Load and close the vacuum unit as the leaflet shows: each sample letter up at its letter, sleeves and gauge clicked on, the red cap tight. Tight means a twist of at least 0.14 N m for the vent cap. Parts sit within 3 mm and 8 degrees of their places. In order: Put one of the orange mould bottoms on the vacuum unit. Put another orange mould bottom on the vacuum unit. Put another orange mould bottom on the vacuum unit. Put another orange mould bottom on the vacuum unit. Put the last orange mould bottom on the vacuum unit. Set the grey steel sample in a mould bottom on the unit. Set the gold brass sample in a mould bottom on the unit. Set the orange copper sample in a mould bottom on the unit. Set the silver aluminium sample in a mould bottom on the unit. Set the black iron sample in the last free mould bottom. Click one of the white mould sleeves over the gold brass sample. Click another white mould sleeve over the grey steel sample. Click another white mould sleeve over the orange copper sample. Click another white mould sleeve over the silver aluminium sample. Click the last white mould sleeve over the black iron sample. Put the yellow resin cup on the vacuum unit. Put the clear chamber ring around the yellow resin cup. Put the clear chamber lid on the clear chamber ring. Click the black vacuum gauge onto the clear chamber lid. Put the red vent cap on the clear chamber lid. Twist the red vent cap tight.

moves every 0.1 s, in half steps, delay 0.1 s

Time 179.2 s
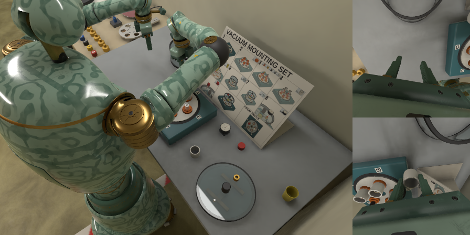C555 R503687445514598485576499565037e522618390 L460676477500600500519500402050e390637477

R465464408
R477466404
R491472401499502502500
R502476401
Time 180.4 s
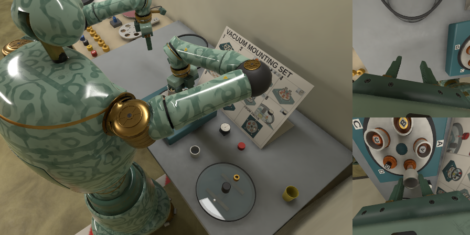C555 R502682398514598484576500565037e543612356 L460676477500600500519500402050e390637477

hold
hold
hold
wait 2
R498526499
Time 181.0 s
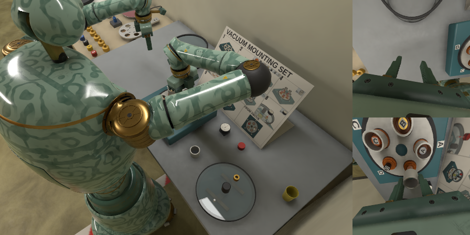C555 R502683399514598484576500565037e543613356 L460676477500600500519500402050e390637477

R498548499
R498544499
R500524500
R498516499
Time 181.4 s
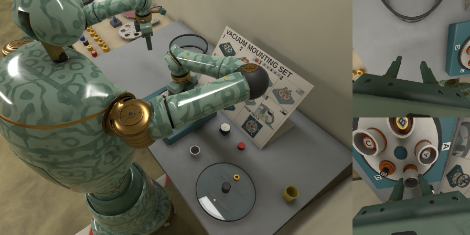C555 R502691399514598484576500565037e543617358 L461676477500600500519500402050e390637477

R500514500
R500514500
R501518498
R501522498
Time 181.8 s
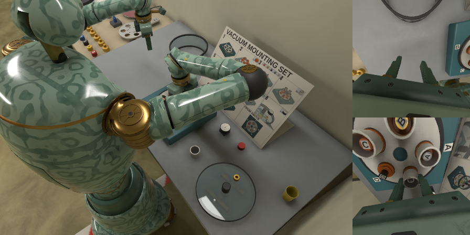C555 R502693399514598484576500565037e543618358 L460675477500600500519500402050e390637476

R502526497
R502528497
hold
hold
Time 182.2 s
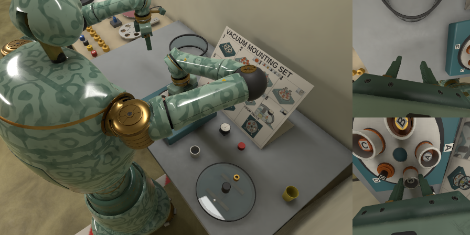C555 R502693399514598484576499565038e543619358 L460675476500600500519500402050e390638476

hold
R499512497
R499500497
R499494497
R498490499
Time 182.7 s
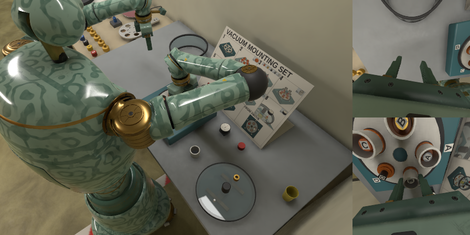C555 R502693399514598484576500565037e543619358 L461676477500600500519500402050e390638477

hold
hold
hold
R501504498
R501510498
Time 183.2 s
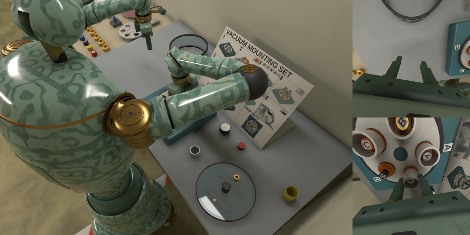C555 R502692399514598484576500565037e543618358 L460675477500600500519500402050e390637477

hold
R498502499500500500513
hold
hold
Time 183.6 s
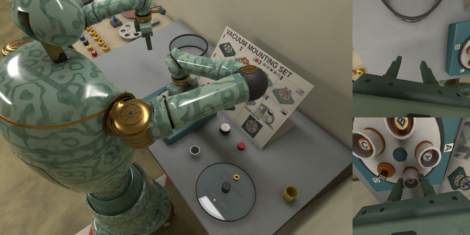C555 R502693399514598484576500565051e543619358 L460675477500600500519500402050e390637477

hold
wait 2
R500472500 L496500521
R500446500502500501500 L490500544
R497448501509500508500 L488498559
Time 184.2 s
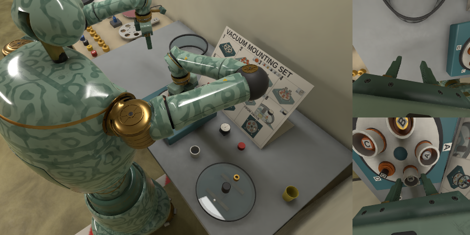C555 R502689399513598485576500565050e543618358 L460676480500600500519500402050e390638477

R496466502516500515500 L487498563
R496476502520500518500 L490498556
R495478504521500516500 L492498542
R495486504512500510500 L495498523
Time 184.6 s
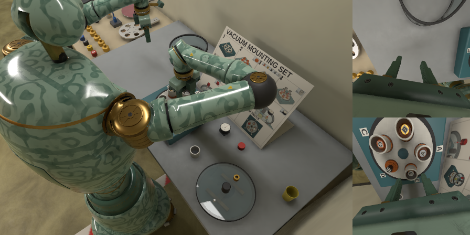C555 R501682399503600496576500565050e545616349 L458676492500600499519499402050e389638477

R499494502 L497500508
hold
R501500498500500500500
hold
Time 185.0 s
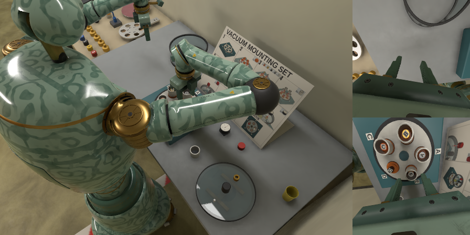C555 R501681400500600500576500565050e546616345 L457676494500600500519500402050e389638477

B499502491
B497507476
B494512460
B492515446
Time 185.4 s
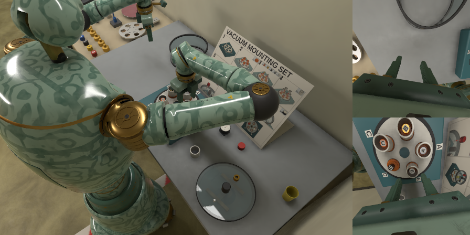C555 R501681396500600500579500561050e545616340 L462676492500600500514500401050e392638478

B491518436
B491519432
B491519433
B491517438
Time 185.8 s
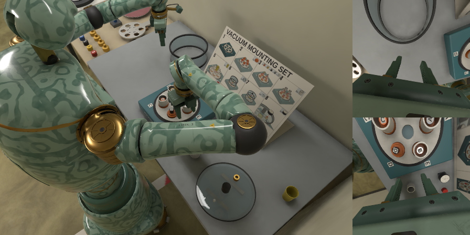C555 R500681379500600500589500546050e533616318 L479676481500600500496500400050e406638480

B492515448
L500498500 B495511463
B497506480
hold
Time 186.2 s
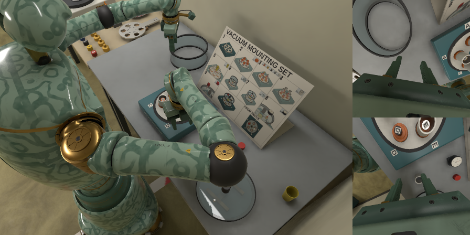C555 R496681368500600500594500533050e519616301 L489675472500600500482500402050e419638480

hold
hold
hold
R509516487500508500508
R521532471500516500500
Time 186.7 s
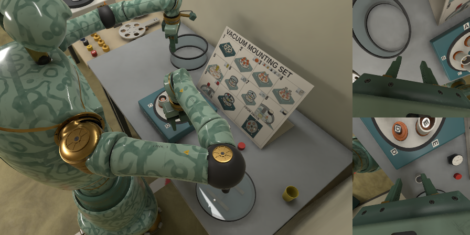C555 R496681368500600500595500533050e518616299 L490676471500600500482500402050e420638480

R533546457500524500500
R538552453500526500500
R531554460500526500500
R520550473501522498500
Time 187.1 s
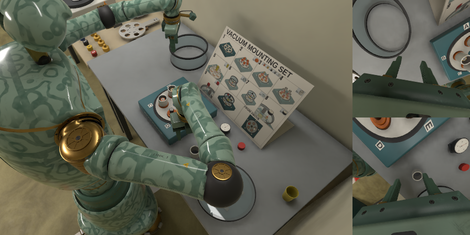C555 R502690360500600500598500518058e516622290 L490676471500600500482500402050e420638480

R510536485501514498500
R504520493
R500508500500500500500
hold
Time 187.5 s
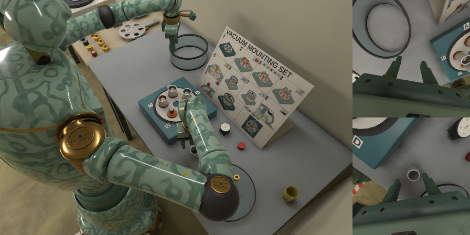C555 R505698356500600500600500507058e514626286 L490676471500600500482500402050e420638480

hold
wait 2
R505510496
R510524495
R508538495
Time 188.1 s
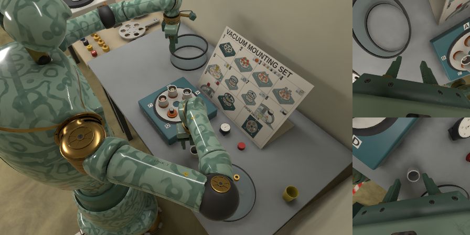C555 R506699356500600500600500507058e514626287 L490676471500600500482500402050e420638480

R503546499
R498538499
R498524499
R500510500
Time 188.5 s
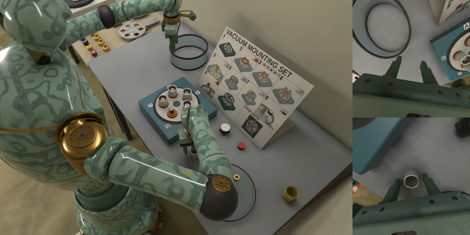C555 R507708356500600500600500507058e514630288 L490676471500600500482500402050e420638480

hold
hold
R498498499500500500469
hold
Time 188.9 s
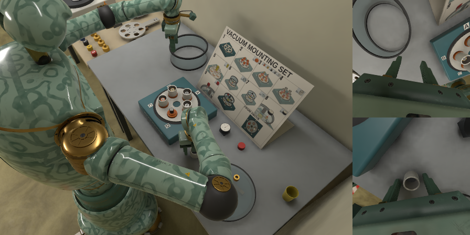C555 R507709356500600500600500507058e515631288 L490676471500600500482500402050e420638480

hold
hold
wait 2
R500476500
R498452503
